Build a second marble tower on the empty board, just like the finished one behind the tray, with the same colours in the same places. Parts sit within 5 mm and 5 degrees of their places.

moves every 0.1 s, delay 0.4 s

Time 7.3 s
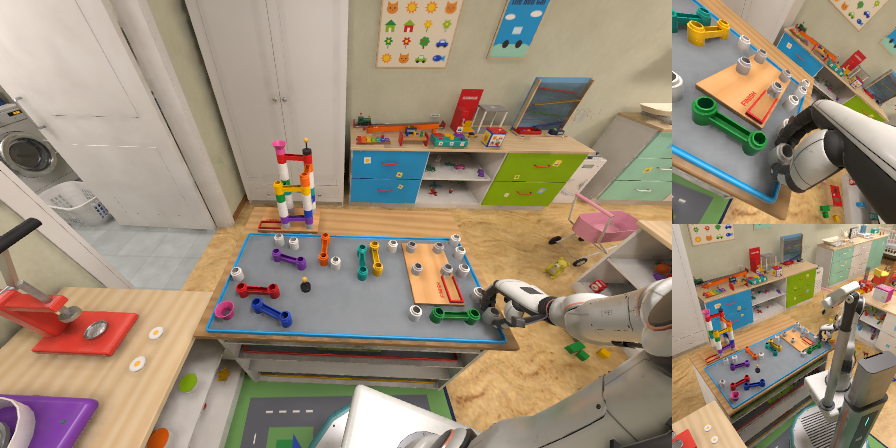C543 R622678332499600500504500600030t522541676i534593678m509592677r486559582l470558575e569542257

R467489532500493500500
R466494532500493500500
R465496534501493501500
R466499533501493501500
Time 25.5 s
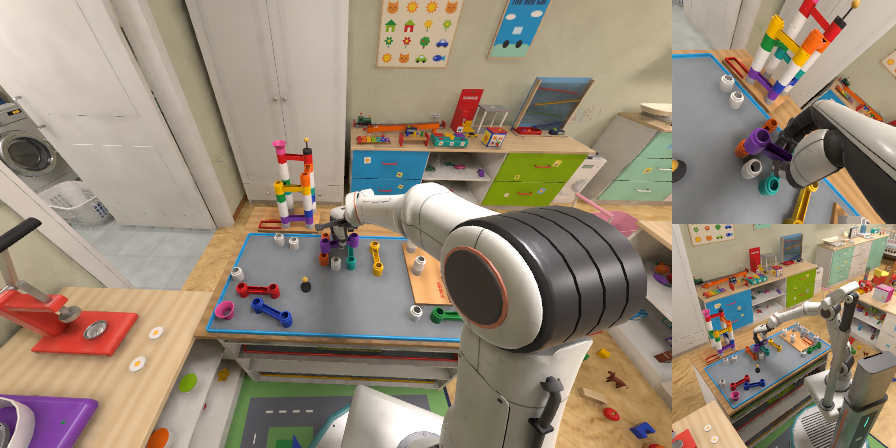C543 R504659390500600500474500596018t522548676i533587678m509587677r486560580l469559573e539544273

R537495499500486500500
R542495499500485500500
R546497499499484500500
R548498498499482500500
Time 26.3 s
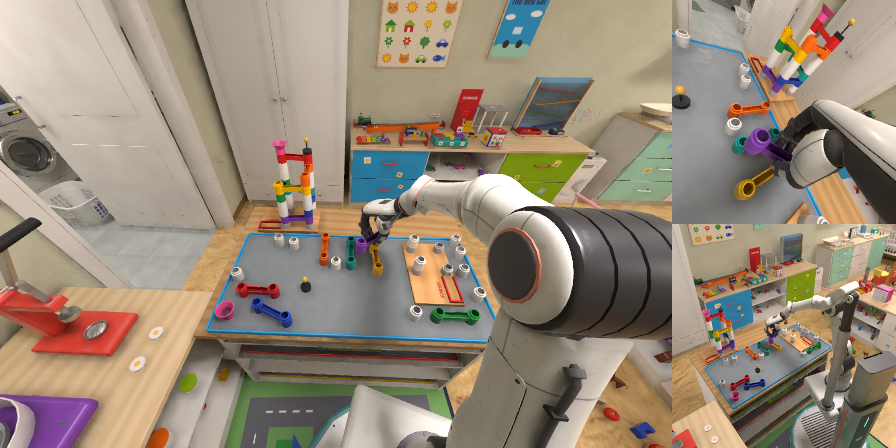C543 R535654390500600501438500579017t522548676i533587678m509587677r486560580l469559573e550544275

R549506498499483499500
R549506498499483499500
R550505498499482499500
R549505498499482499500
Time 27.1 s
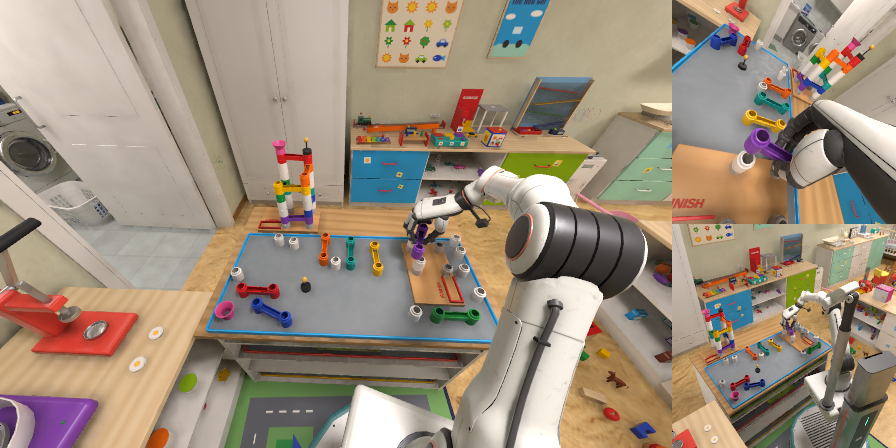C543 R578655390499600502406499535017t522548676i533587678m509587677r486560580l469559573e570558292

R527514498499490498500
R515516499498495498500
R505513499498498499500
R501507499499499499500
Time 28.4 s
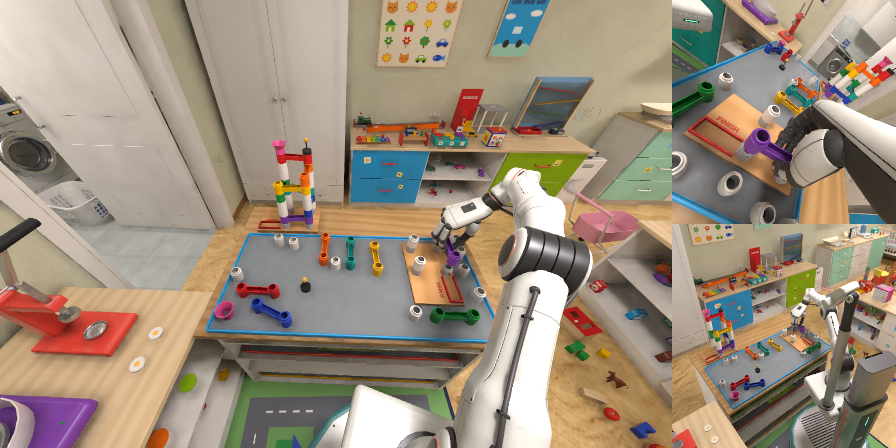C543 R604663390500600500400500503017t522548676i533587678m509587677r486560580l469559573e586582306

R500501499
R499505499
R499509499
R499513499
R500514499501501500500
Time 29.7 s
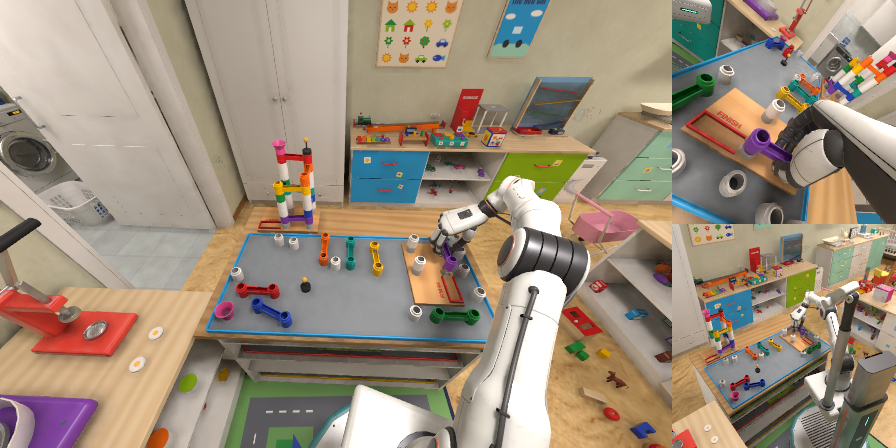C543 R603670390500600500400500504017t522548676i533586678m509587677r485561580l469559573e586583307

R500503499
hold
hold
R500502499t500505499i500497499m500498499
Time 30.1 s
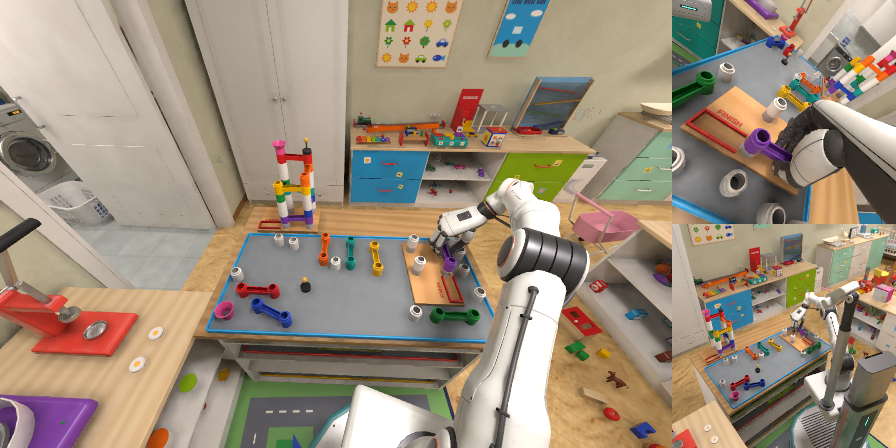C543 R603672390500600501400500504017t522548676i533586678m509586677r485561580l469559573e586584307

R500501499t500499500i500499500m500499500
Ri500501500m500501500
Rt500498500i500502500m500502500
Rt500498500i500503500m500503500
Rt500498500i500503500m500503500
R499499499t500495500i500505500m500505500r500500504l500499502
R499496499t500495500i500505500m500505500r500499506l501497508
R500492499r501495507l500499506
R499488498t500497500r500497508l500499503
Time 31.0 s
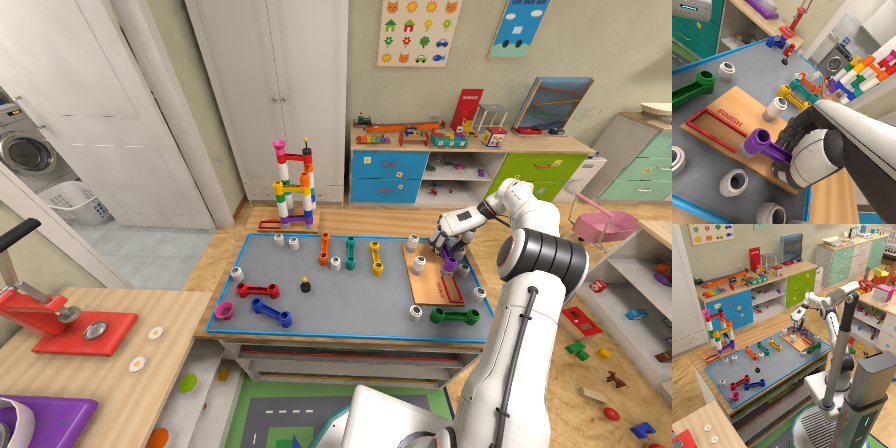C543 R603672390500600500400500504022t521545676i533588678m509589677r485561580l469559573e587584307

R496482493r500501505l500500502
R491476487r500501505l501500503
R483479477r500500503
R476486468r500499502l501500502
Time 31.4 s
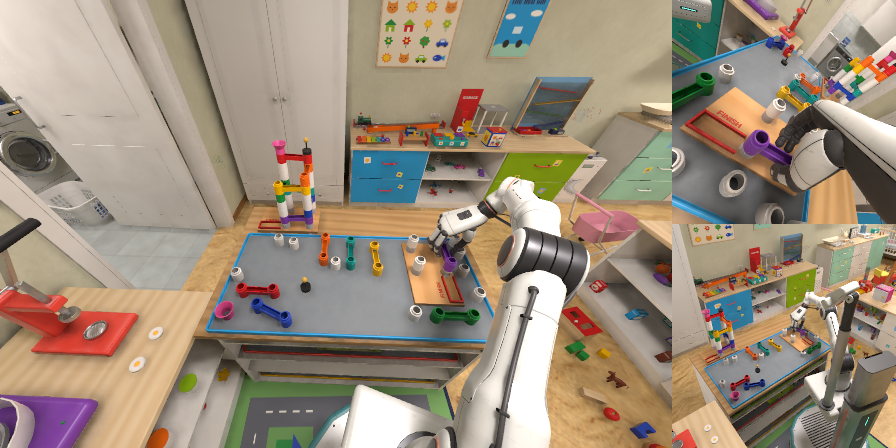C543 R603670390500600500400500504033t521540676i533594678m509594677r486559586l469557579e586583307

R476493467r500499502l500500502
R480496472l500499502
R486500480
R490502486l501499501
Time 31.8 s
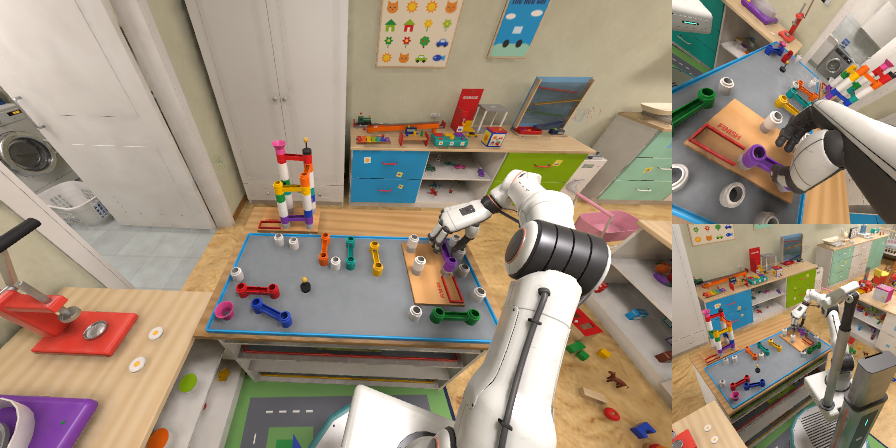C543 R599661384500600501400500504035t521538676i533594678m509595677r486558592l469557581e583573301

R495502492l501499501
hold
hold
hold
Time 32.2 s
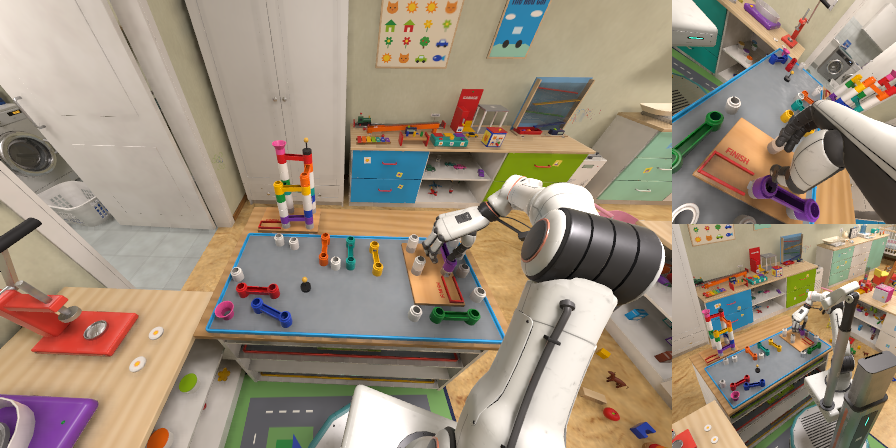C543 R591659373500600501400500504035t521538676i533594678m509595677r486557594l469556584e576560292

R499501499
Re500498501
Re501495502
R500501499e502492503
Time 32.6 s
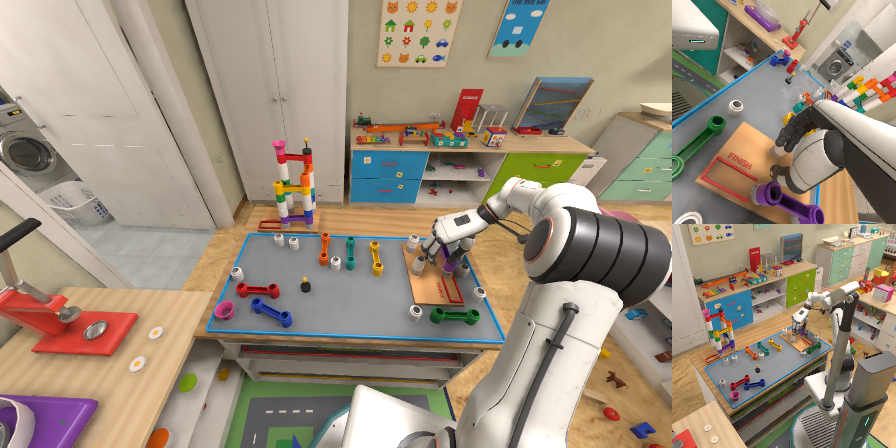C543 R589659371500600501400500504035t521538676i533594678m509595677r486557594l470555585e576559290

R500502499e502490504
Re502488505
Re503487505
Re503486505
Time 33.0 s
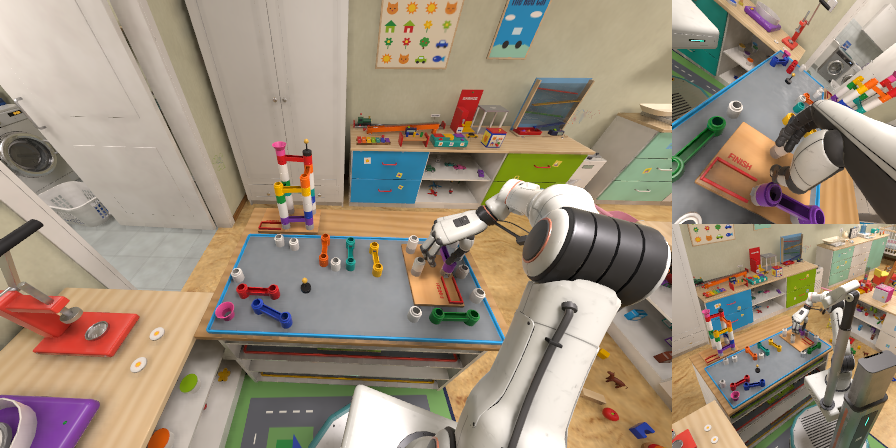C543 R589661371500600500400500504035t521538676i533594678m509595677r486557594l470555585e576560291

Re503486505
Re503486505
Re503486505
Re503487505
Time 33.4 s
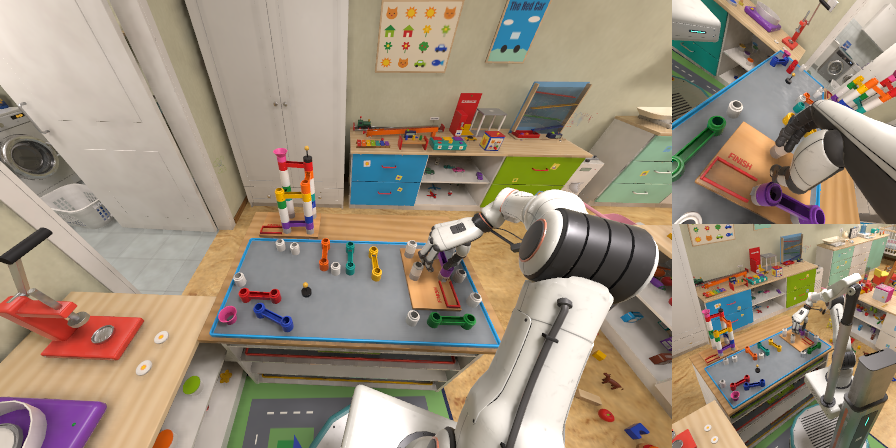C543 R589669371500600500400500504035t521538676i533594678m509595677r486557594l470555585e577563293

Re502489504
R500500499e502491503
Re501492502
hold
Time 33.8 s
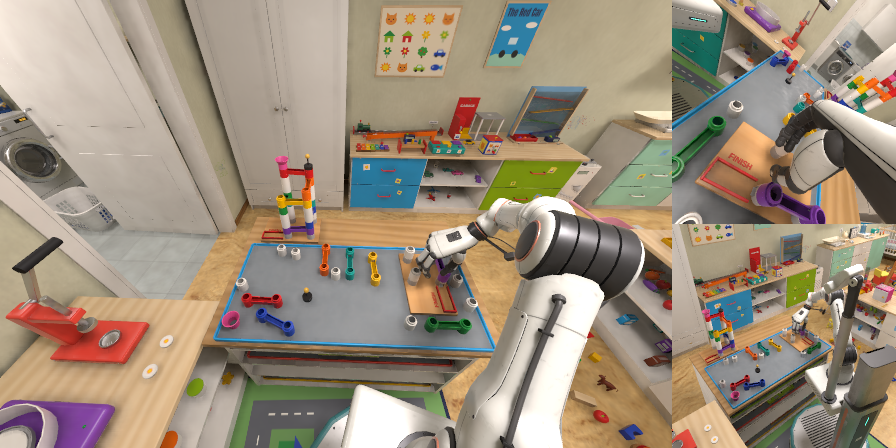C543 R589678371500600500400500504035t521538676i533594678m509595677r486557594l470555585e579566296

Re500496501
hold
hold
hold
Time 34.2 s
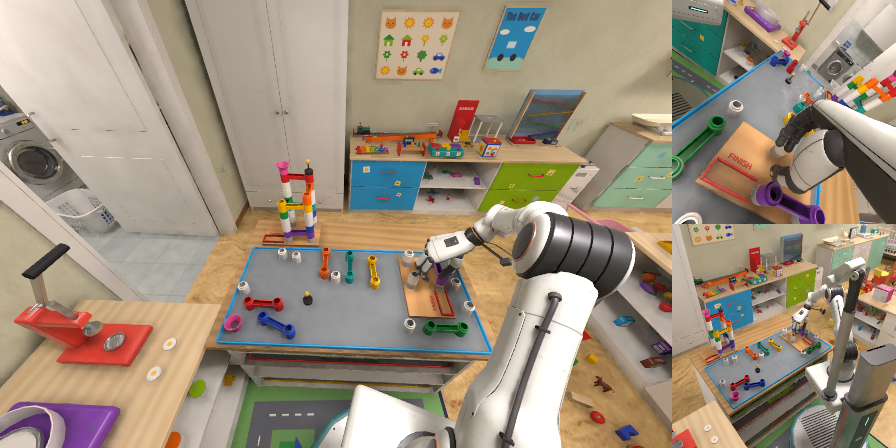C543 R589683371500600500400500504035t521538676i533594678m509595677r486557594l470555585e580567297

hold
R495501493500503500500t500496500i500505500m500504500
R490504486500506500500t500492500i500508500m500508500
R485506478500509500500
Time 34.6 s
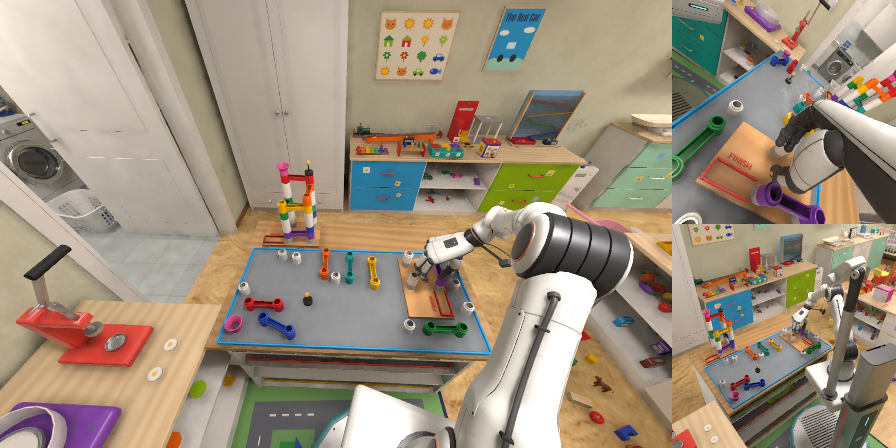C543 R589684371500600500400500504035t521538676i533594678m509595677r486557594l470555585e580567298

R481507472500511500500
R476509466500513500500
R473510462500515500500
R471511460500516500500
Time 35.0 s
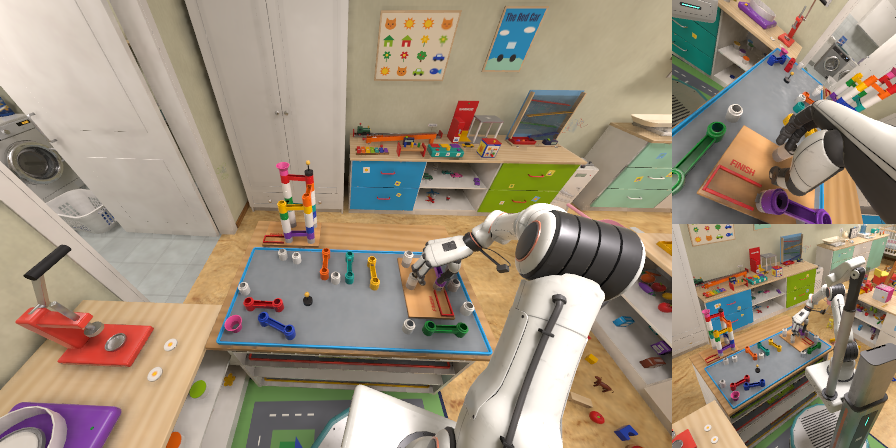C543 R586685367500600500401500510046t521533676i533600678m509600677r486557594l470555585e579565295

R472511460500516500500
R476510465500514501500
R480509471500511501500
R485507478500508500500
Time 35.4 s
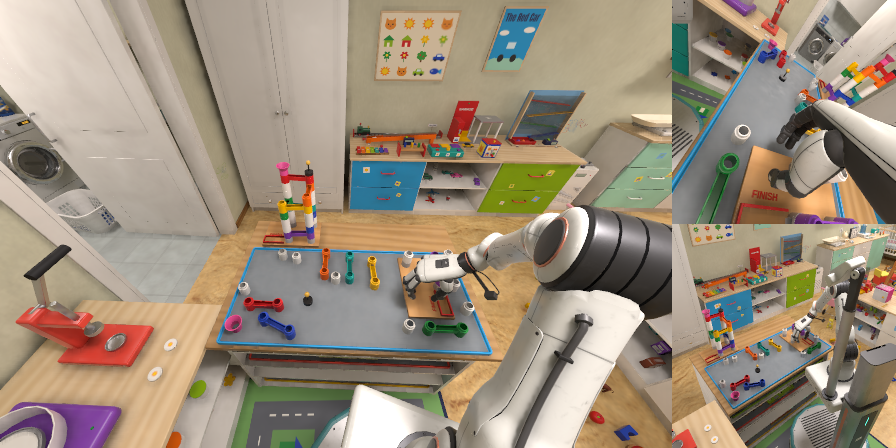C543 R575690352501600500405501531050t521530676i533602678m509602677r486557594l470555585e573554285

R488505484500505500500
R494502491500503501500
hold
hold
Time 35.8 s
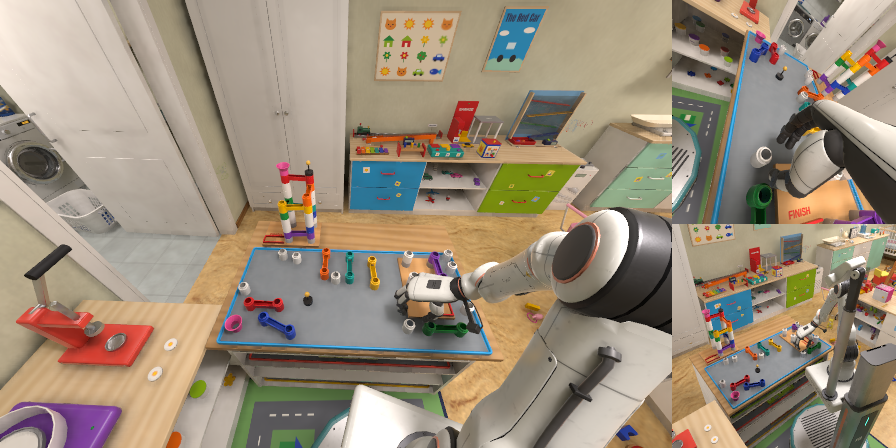C543 R566694338500600500413500550050t521530676i533602678m509603677r486557594l470555585e568547275

hold
R499508500
R499515500
R500520500
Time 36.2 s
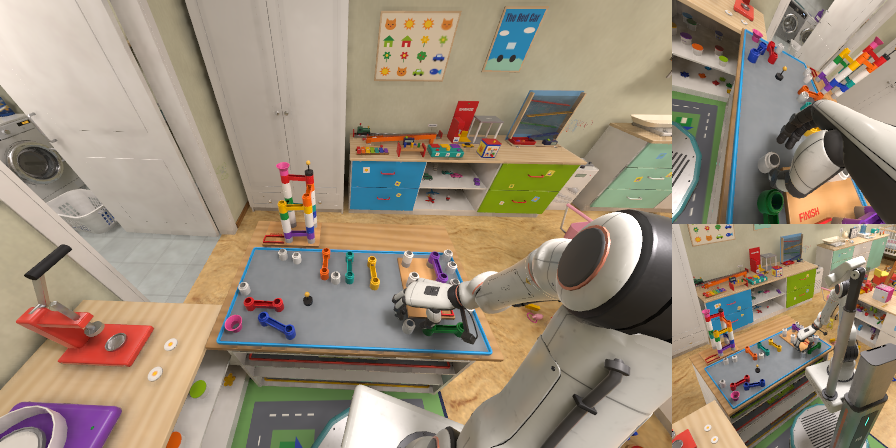C543 R564694335500600500415500553050t521530676i533602678m509603677r486557594l470555585e566545272

R501521500t500503500i500498500m500498500
R501518499t500508500i500492500m500492500
R500514499t500512500i500489500m500489500
R500509499t500506500i500494500m500494500
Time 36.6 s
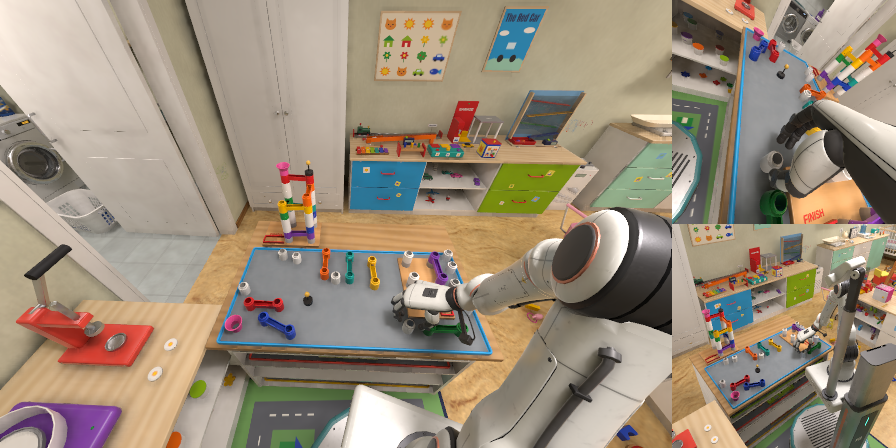C543 R563699335500600499415500553050t521530676i533602678m509603677r486557594l470555585e567547275

R500505499t501503500i500499500m499500500r500500499l500500499
Rt501506498i500498499m500499499r500500496l500501497
Rt501511498i499496499m500496499l501501496
Rt501509498r500500496l501501496
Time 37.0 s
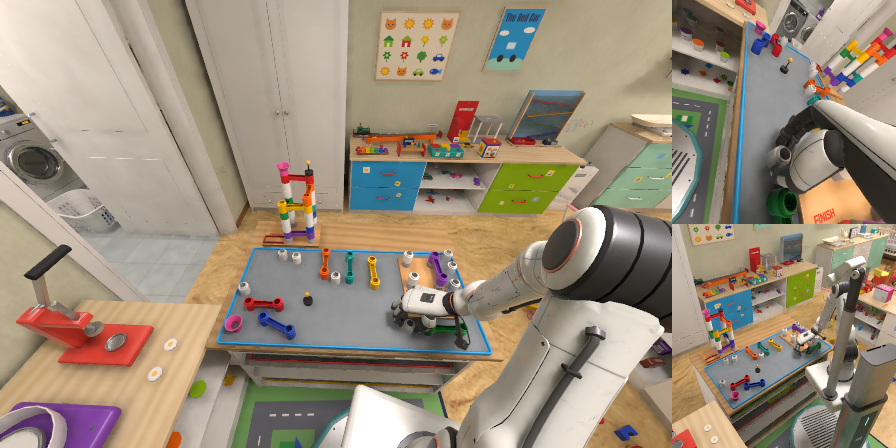C543 R563706335500600499415500553033t521539676i534594678m509594678r486557594l470555585e571551281

Rt501509498i499494499m500495499r500500496l501501496
Ri499493498m500495498r500500496
Rr500501496l500501497
R500499499t501509498i499494499r500501496l500501497
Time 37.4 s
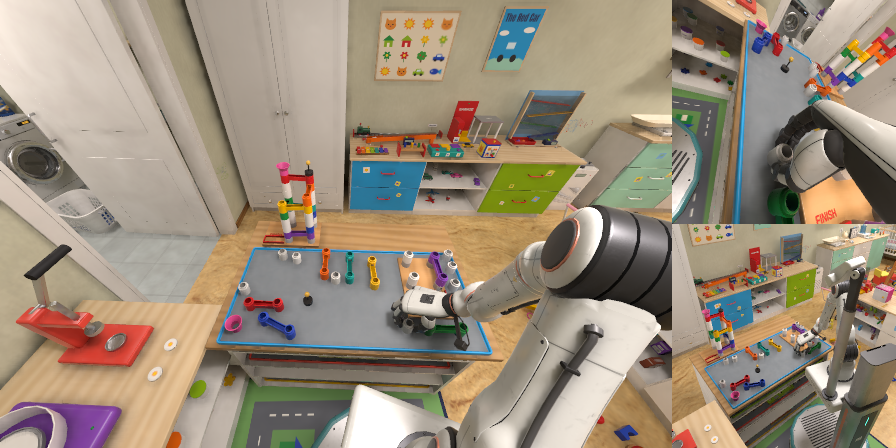C543 R563706335500600500415500553030t522542676i534594678m509594677r486557591l470556581e571551282

R500492499
R500485500t501510498r500501496l500501497
R502477506500502500500
R504472514500505500500
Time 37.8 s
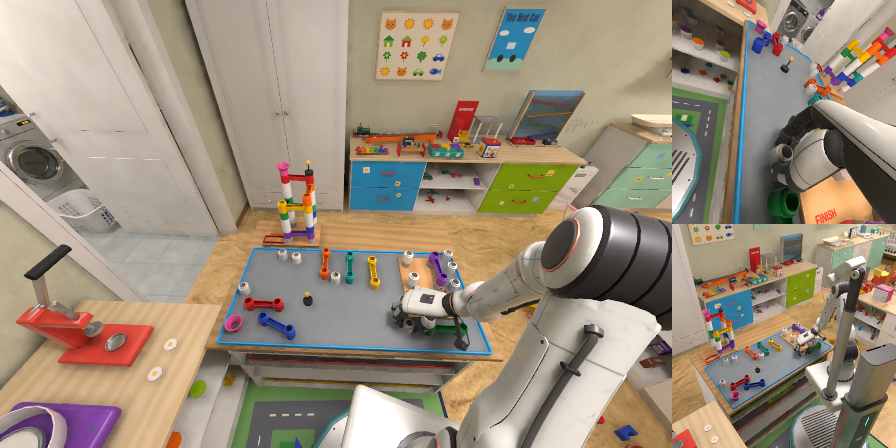C543 R563706335500600500415500553029t521542676i533593677m509592677r486557586l470557577e571551282

R508471526500510500500r499502498l500501498
R511474535500513500500
R512477542500515500500
R512480542500515500500r500502499
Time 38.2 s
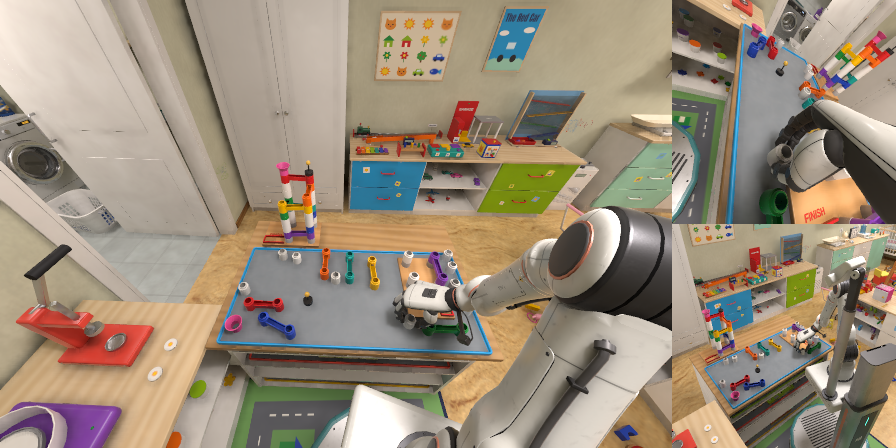C543 R564698337500600500417500555029t521542676i533593678m509593677r486558582l469559574e569548277

R513481543500515500500
R513482542501515500500
R511484537502514499500
R509486530501512499500
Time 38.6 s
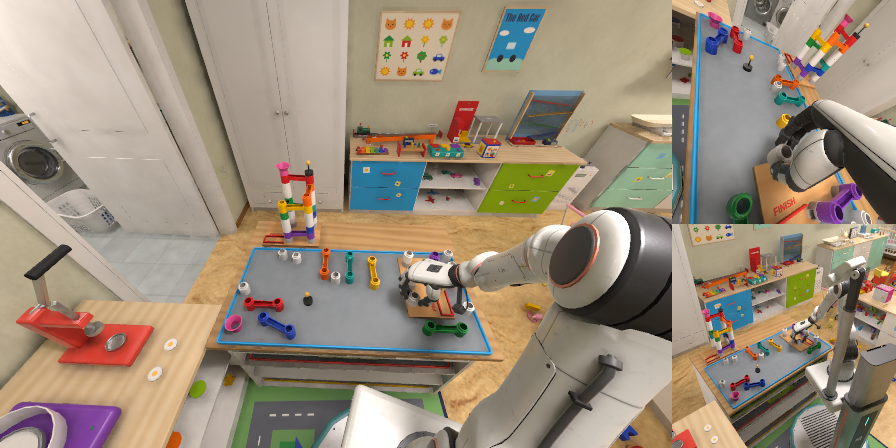C543 R569687353500600499430500571029t521542676i533593678m509593677r486560580l469560572e565546274

R507489522501508499500
R506493516502506499500
R503497508
R500500501501501500500
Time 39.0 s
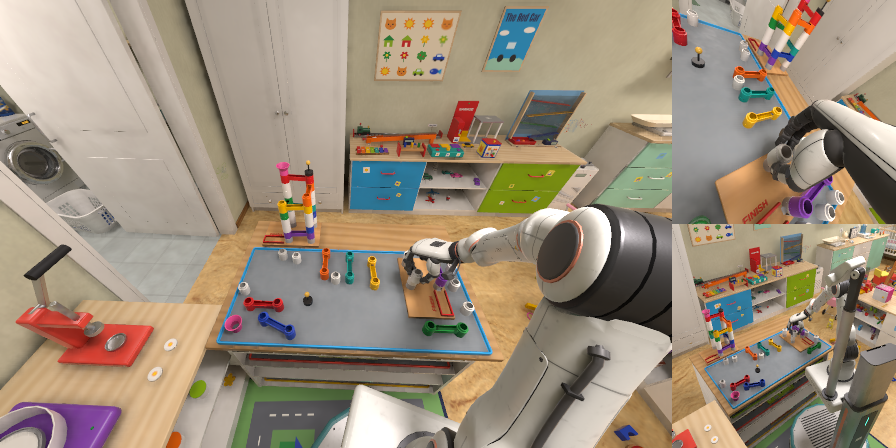C543 R574679371500600499447501585029t521542676i533593678m509593677r486561580l469560572e564547276

hold
hold
R500505499
R500510499
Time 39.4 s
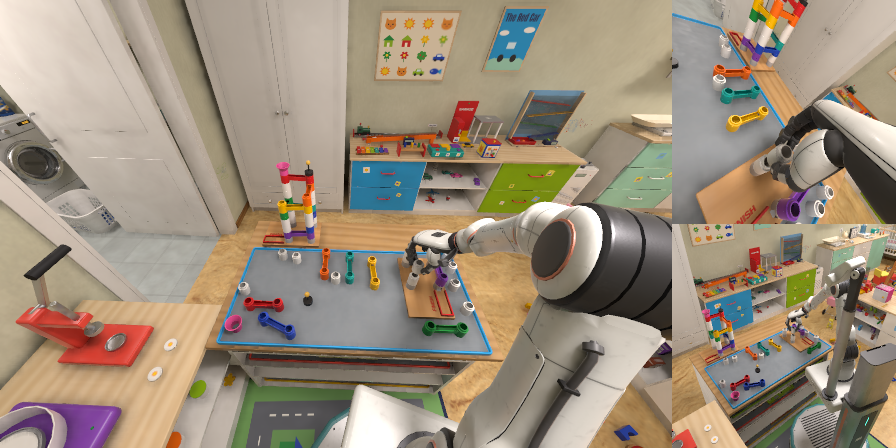C543 R576676377500600499453500588029t521542676i533593678m509593677r486561580l469560572e564547277

R500514498
R500514498
R500511499
R501507500
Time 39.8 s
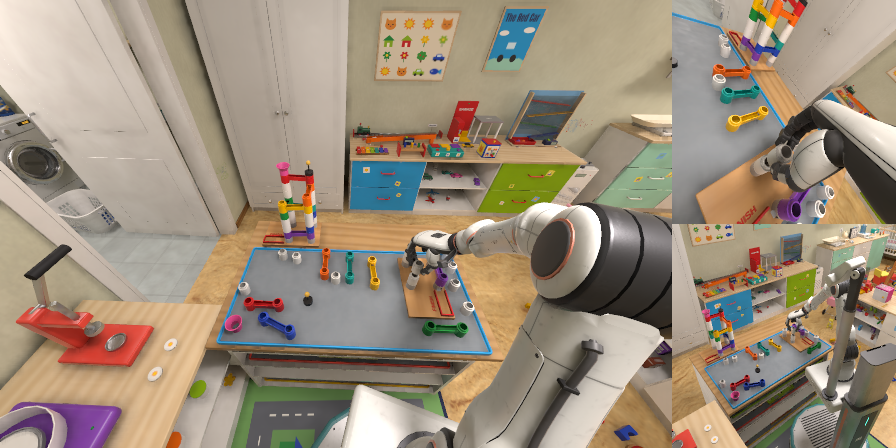C543 R576677377500600500453500588029t521542676i533593678m509593677r486561580l469560572e564547278

R501505499
R500505498
R500505499
R500505499
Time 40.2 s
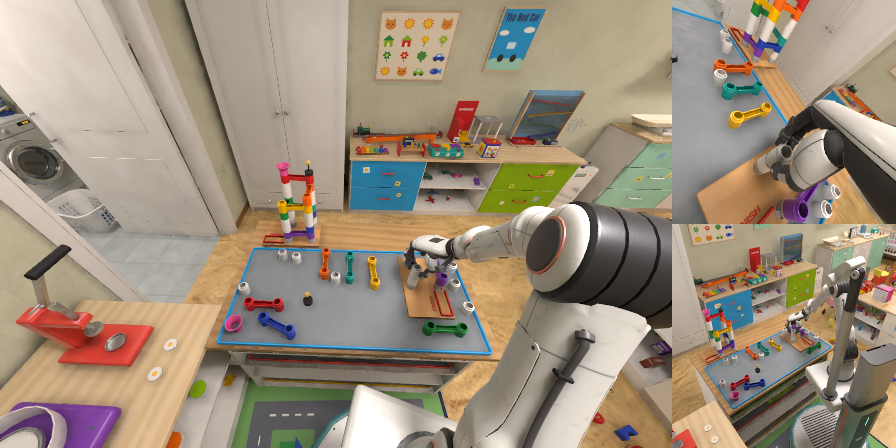C543 R576682377500600500453500588029t521542676i533593678m509593677r486561580l469560572e565549281

R500504499
R500503499
hold
hold
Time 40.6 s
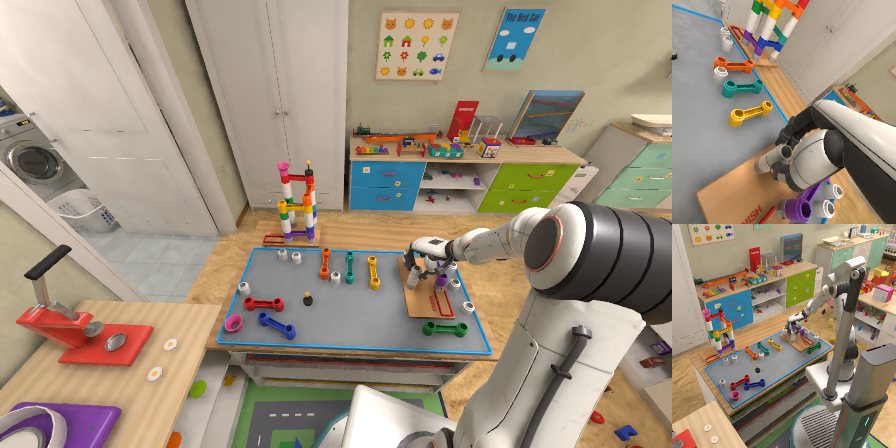C543 R576685377500600500453500588029t521542676i533593678m509593677r486561580l469560572e566550282

R500501499t500505499i500497499m500498500
Rt499500500i500499500m500499500
Rt500499500i500501500m500501500
Rt500498500i500502500m500502500
Rt500498500i500503500m500503500
R499500499t500497500i500503500m500503500
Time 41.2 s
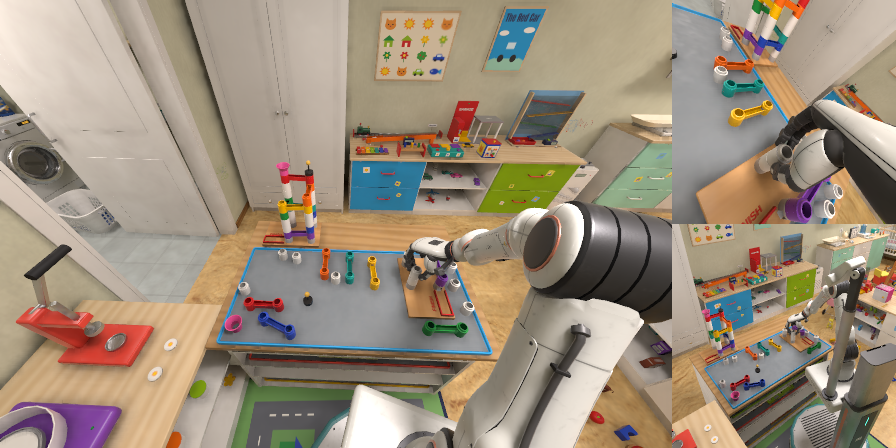C543 R576685377500600500453500588030t521542676i533593678m509593677r486561580l469560572e566550282

R499498499t500493500i500507500m500506500r500497504l501498504
R500496499r500496505l500498504
R500492499t500495500r500497509l501497508
R498488498t500503500i500496500m500498500r500499511l501498510
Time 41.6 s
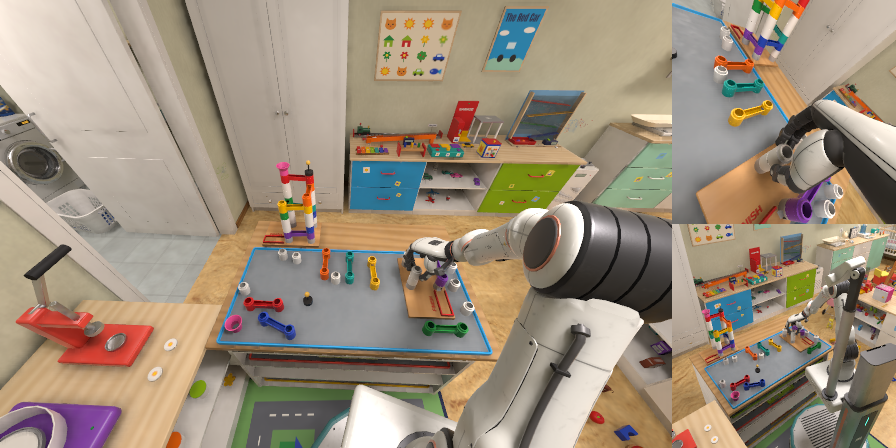C543 R576685377500600500453500588035t521539676i534595678m509595677r486561580l469560572e566550282

R487484495500503500500m500496500
R474482491500505500500i500495500
R462482487500507500500i500499500m500500501l500500501
R455483485500509500500t501505499i500498499m500499500r500500498l500500498
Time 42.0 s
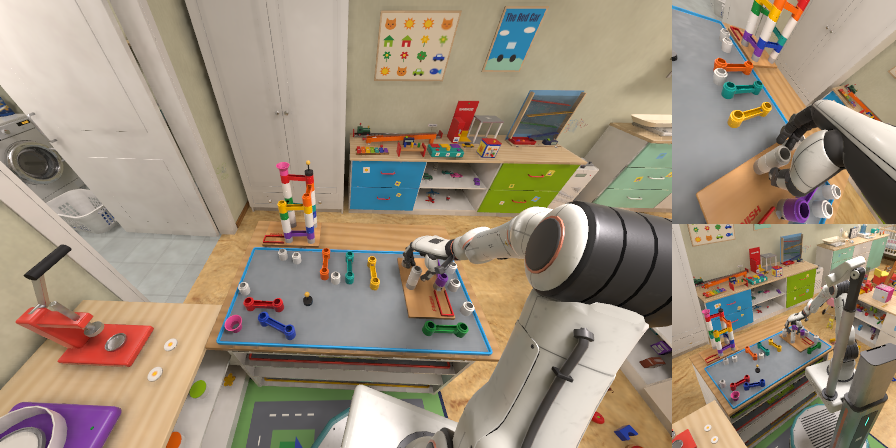C543 R576682376500600500453500588047t521533676i534601678m509601677r486557587l469556578e565549281

R453484485500509500500t501500500i500499500m499500500r499500500l501500500
R455485485500509500500t501504499i500497499m500497499r500500499l500500499
R462488487500508500500t500498501i500500501m500499501r500500501l500500501
R467489489500506501500t500502500i499500500m500499500r500500499l500500499
